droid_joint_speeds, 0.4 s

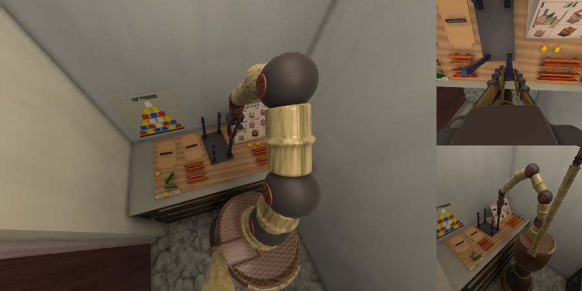R joints 7 13 26 101 1 40 -12, 552 -59 304, 0 1 -100, 8 -100 -1, 19. Torso joints 397. Base. Camera 45 173 1054, 51 -14 -85, -26 -96 0

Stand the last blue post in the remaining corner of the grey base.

[0.00, 0.06, 0.06, 0.00, -0.01, -0.13, -0.02, 1.00, 0.000, 0.000, 0.000, 0.000]
